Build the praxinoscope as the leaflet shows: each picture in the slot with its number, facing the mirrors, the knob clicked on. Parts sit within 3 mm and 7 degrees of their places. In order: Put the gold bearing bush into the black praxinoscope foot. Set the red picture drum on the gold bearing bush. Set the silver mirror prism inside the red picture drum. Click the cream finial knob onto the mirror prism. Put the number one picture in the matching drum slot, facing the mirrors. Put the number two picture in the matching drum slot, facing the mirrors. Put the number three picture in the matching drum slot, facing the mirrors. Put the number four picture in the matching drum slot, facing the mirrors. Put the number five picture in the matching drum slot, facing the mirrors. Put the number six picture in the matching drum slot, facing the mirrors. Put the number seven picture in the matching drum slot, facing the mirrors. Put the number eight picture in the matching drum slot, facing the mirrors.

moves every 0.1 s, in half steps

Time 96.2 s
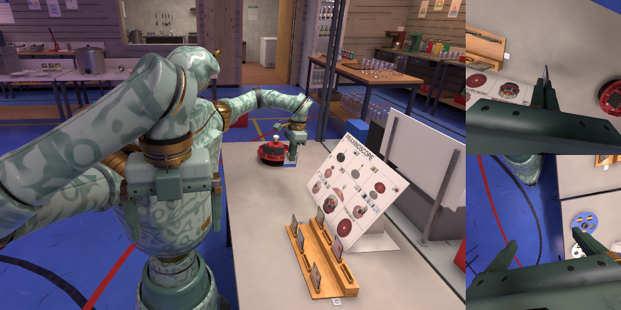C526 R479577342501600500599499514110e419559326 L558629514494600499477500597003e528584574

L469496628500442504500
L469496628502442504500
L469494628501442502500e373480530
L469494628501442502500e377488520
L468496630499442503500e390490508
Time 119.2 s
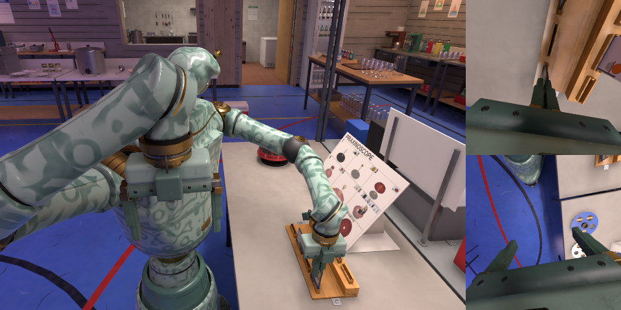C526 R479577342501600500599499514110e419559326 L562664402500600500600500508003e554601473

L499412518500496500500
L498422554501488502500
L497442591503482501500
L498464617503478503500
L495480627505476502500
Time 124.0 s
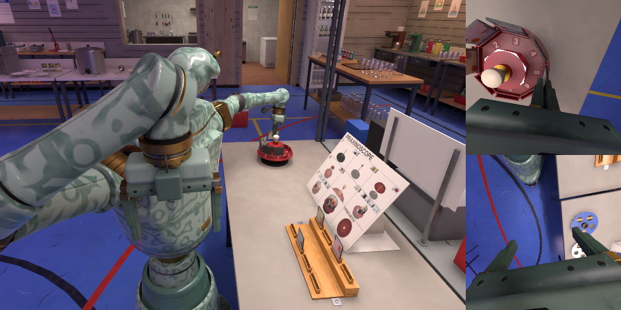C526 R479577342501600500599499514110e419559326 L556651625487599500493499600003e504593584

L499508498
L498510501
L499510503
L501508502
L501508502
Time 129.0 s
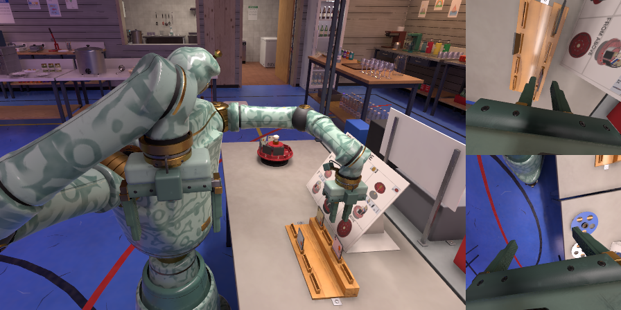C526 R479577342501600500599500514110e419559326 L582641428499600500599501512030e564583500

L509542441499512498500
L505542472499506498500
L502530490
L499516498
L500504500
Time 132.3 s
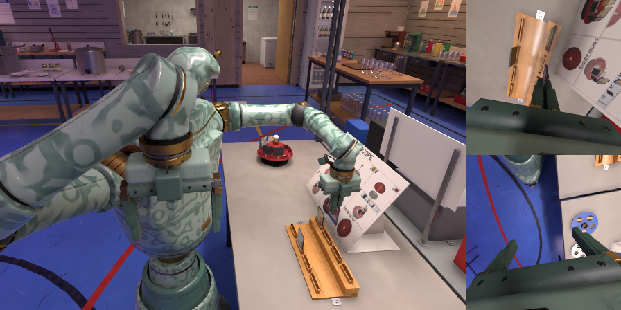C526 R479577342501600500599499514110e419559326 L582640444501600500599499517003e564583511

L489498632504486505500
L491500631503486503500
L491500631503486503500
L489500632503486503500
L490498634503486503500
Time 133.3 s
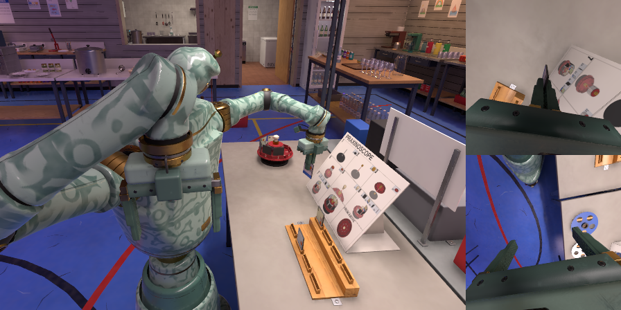C526 R479577342501600500599499514110e419559326 L577640514497600504591501542003e537584567

L491498631503486501500
L491500631503486501500
L491500631505486502500
L491500631505486502500
L491498631503484501500
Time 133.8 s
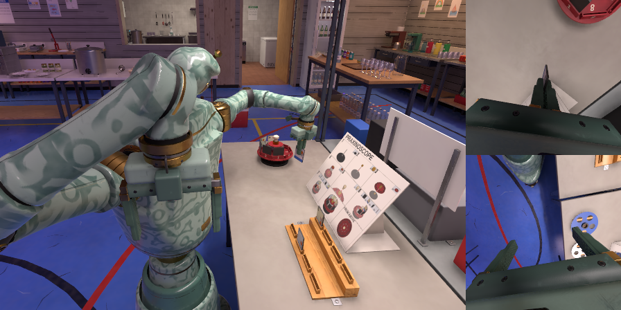C526 R479577342501600500599499514110e419559326 L575640549495600506584501554003e517586580

Re500498500 L492498633503486501500e445510520
L492498633503486503500e456512513
L493500630503486501500e467510510
L491500631504486500500e476506506
L491498631504486500500e489506505
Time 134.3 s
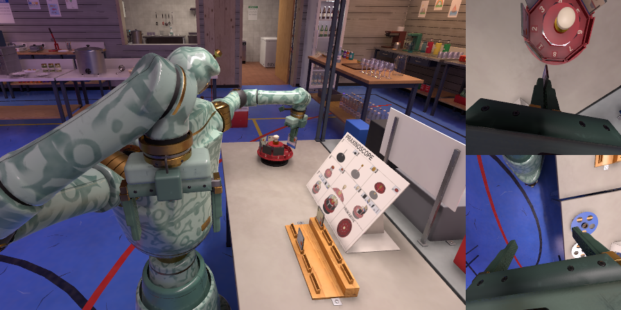C526 R479577342501600500599499514110e419559326 L573640585492600506577502564003e506588584

L491498631505486502500
L493500630505486502500
L493508626504486500500
L494518614504486500500
L495536581
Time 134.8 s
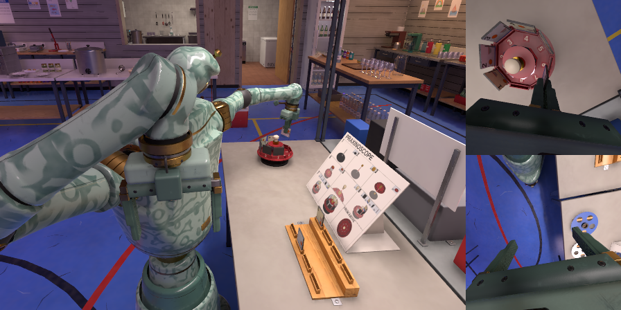C526 R479577343501600500599499514110e419559326 L571643617489599506568503574003e511587582

L498548545504496500500
L498542521
L501530506
L501516502
hold
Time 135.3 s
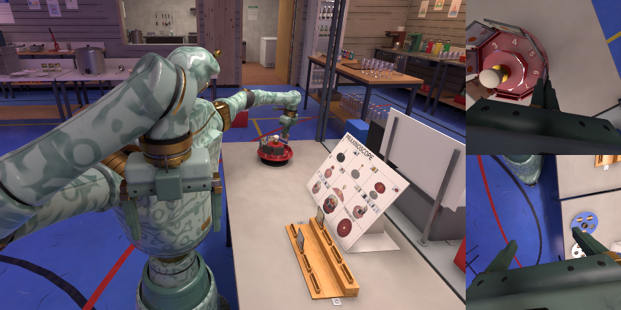C526 R479577342501600500599499514110e419559326 L571651621489599508567502574003e515587581

hold
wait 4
L499500498501498497500
L498502495
L498504495501498497500
L498508496502498499500
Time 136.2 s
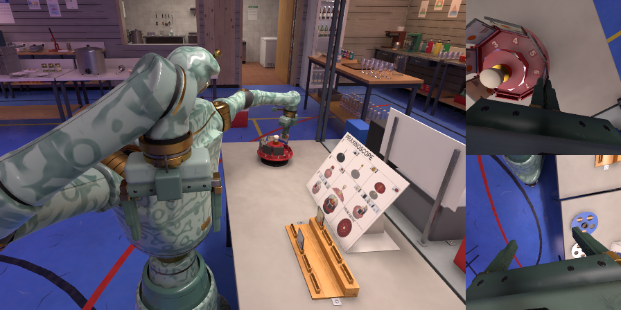C526 R479577342501600500599499514110e419559326 L571652620491599508566500575003e513588582

L500510500
L501508502
L503506501
L504506498
L504508498499500498500
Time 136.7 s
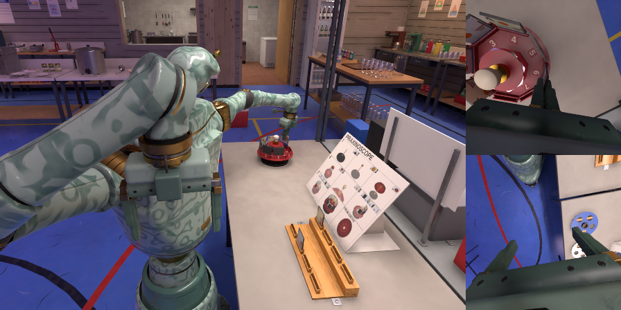C526 R479577342501600500599499514110e419559326 L571654620490599509566500575003e514588581

L502510499496502495500
L498508501494502492500
L497508503494500492500e486510502
L497508503494500492500
L497508503494500492500
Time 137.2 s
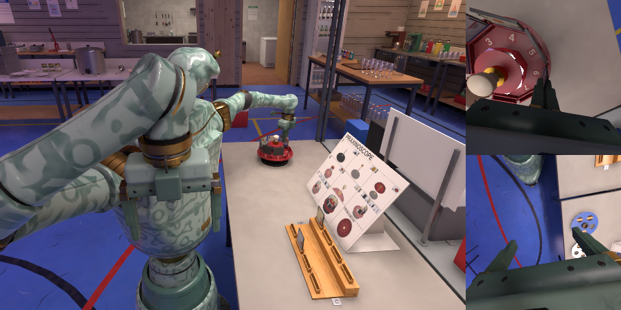C526 R479577342501600500599499514110e419559326 L571657620496600504566500575003e512589582

L497508503494500492511
L497508503495500494500
hold
hold
hold
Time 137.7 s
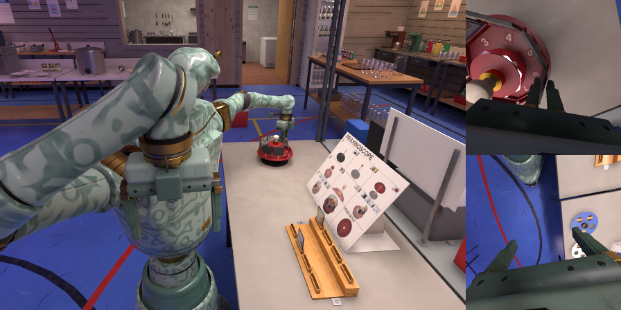C526 R479577342501600500599499514110e419559326 L570658620501600500566500575014e510590582

hold
L500496500500500500516
L500480500
L499458498
L498432495
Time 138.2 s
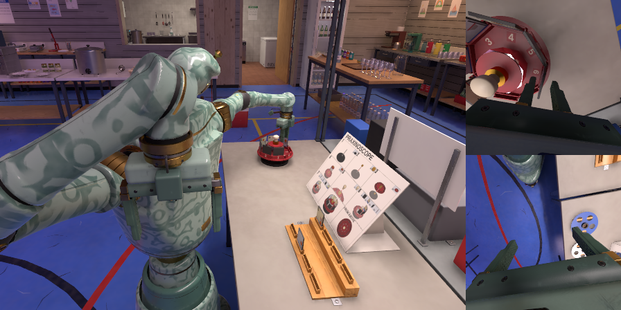C526 R479577343501600500599500514110e419559326 L570654620501600500566499575030e509589583

L498416486
L496426451498506501500
L494448413498512501500e459504512
L493476387501514502500e456506509
L492498374501514502500e463504506
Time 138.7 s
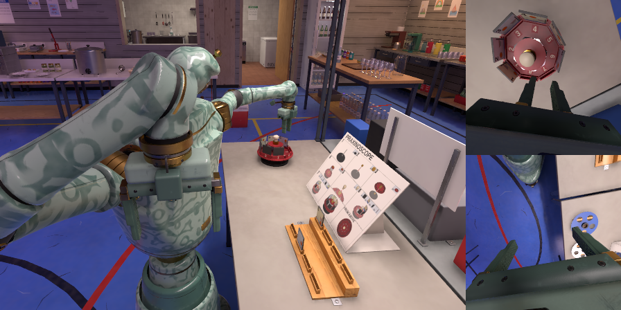C526 R479577342501600500599500514110e419559326 L570638604501600501571498570030e499589585

L490508371496516502500
L491508368496516502500
L491508368496516502500e498496501
L490510369496516502500e513498499
L490508369496518502500e523496497
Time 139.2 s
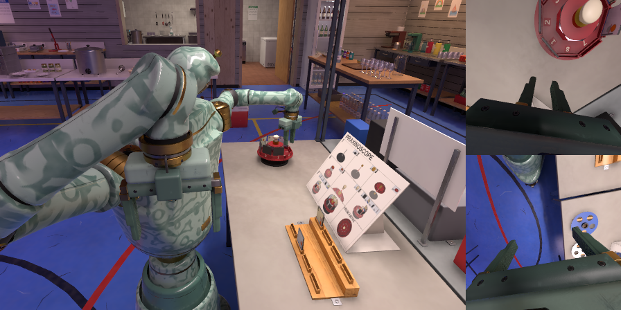C526 R479577342501600500599500514110e419559326 L567640570501600501581498559030e497588586

L490508369499518503500e537494494
L490510369499516503500e549494491
L491508368496516502500e560492486
L490508369496516502500e572494479
L490508369498516501500
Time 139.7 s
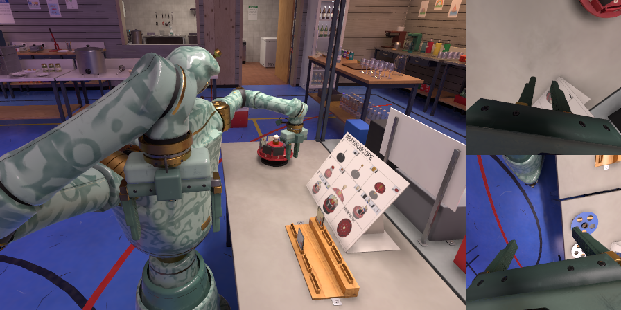C526 R479577343501600500599499514110e419559326 L565642535501600501589499546030e511586582

L490508369498516501500
L490508369498516501500
L490508369499516503500
L490508369498516501500e602494428
L490508371498516501500e598492415
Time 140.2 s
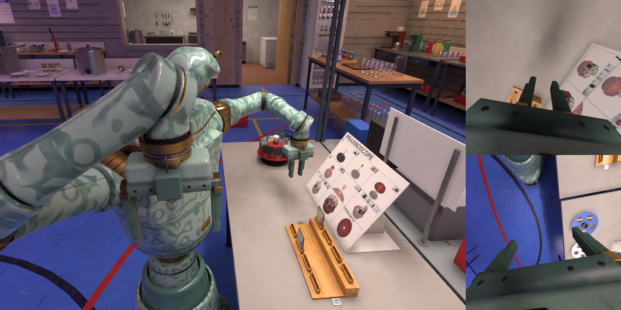C526 R479577342501600500599500514110e419559326 L563644501501600501594499533030e537585567

L490508371498516501500e594494401
L490508371498516501500
L490508371498516501500
L489508371498516501500
L489508371498516501500
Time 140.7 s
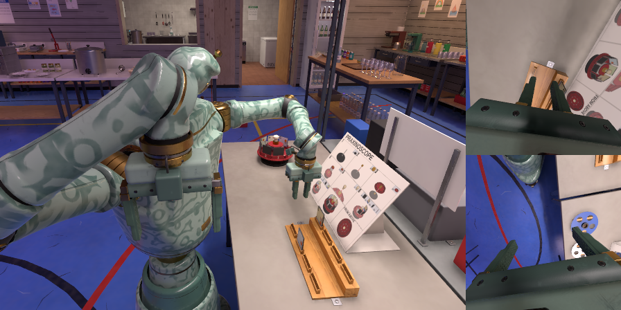C526 R479577342500600500599500514110e419559326 L561646466500600501598500519030e558584537

L490510375498516501500
L492516383497516499500
L493532416497512499500
L495544450
L497542477
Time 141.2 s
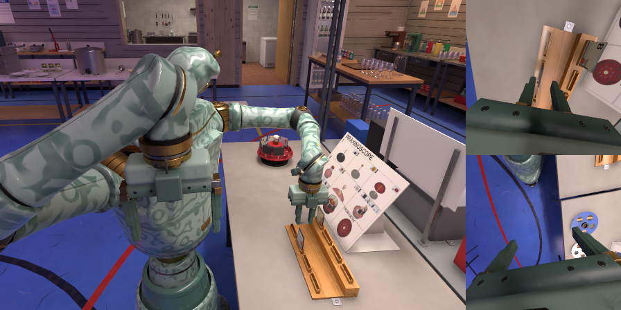C526 R479577342501600500599500514110e419559326 L559653441500600500600500508030e564589512

L497530493
L497516499
hold
hold
L500500500500502500500
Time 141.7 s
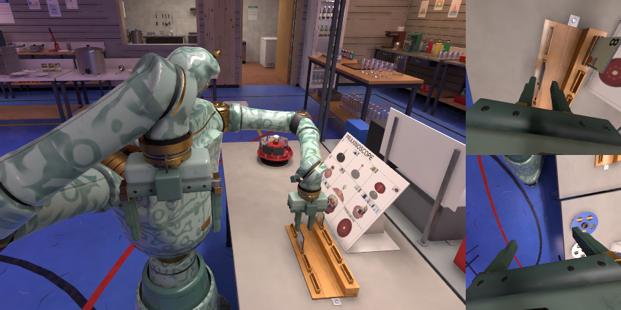C526 R479577342501600500599499514110e419559326 L559657440500600500600500508030e564591511

hold
hold
L498498501
hold
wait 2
L498514501
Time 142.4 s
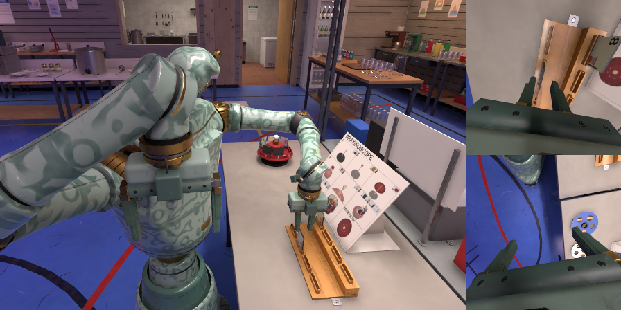C526 R479577342501600500599499514110e419559326 L559657440500600500600500507030e564591511

L497530499500498500500
L496540500
L496538500
L497532499
L497522499499498498500
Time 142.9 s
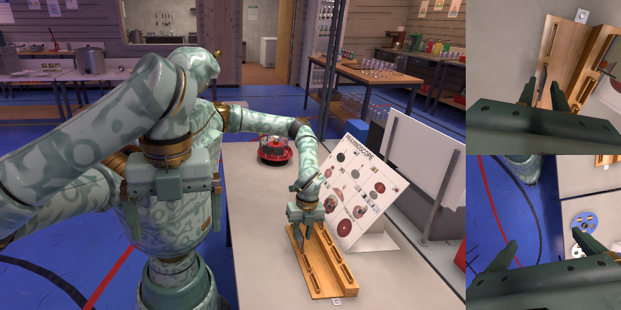C526 R479577342501600500599499514110e419559326 L559667440500600500600500508030e563597510

hold
hold
L500498500
L500500500500500500470
hold
hold
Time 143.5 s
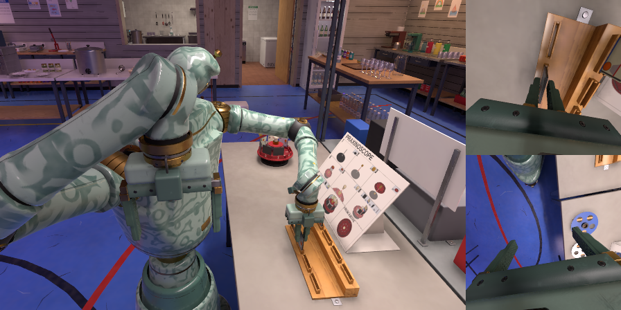C526 R479577342501600500599499514110e419559326 L558668439500600500600500509004e563598510

hold
hold
hold
L500478500
L499456503
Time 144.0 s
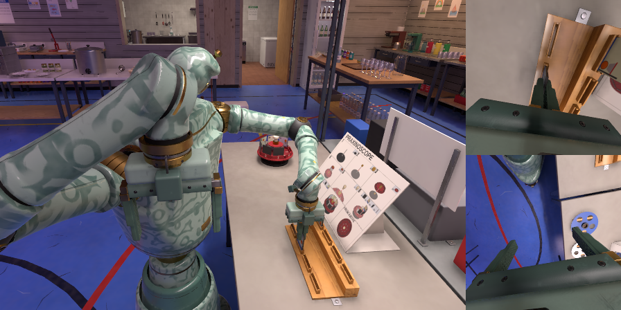C526 R479577342501600500599500514110e419559326 L558665439500600500600500509003e563597510

L501430506
L501416517
L504424553503500501500
L509444588
L511468613503500503500
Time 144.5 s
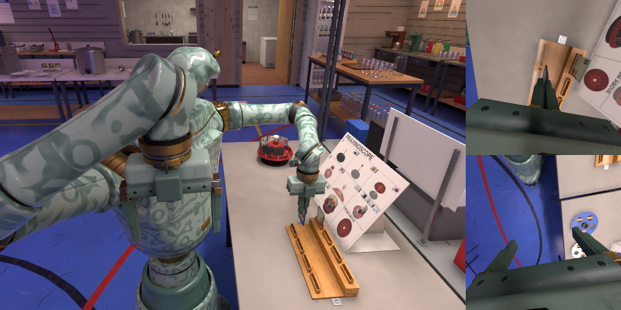C526 R479577342501600500599499514110e419559326 L560647453501600500600499509003e563585522

L513484628
L512492630504500500500
L512494630504502500500
L512494630505502502500
L512494630505500502500
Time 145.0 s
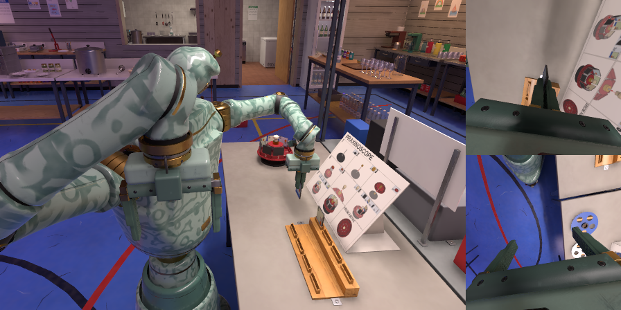C526 R479577342501600500599499514110e419559326 L564645487500600503600500508003e550584553

L514494630504500500500
L514494630504500500500
L512494630504500500500
L513494632506500499500
L512494630
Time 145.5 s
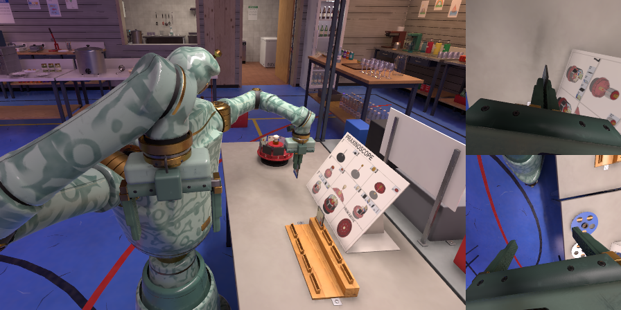C526 R479577342501600500599499514110e419559326 L568643522500600506600500508003e526585575

L513494632504500500500
L515494631504500500500
L514492630
L513492632504500500500e445510520
L513494632506500499500
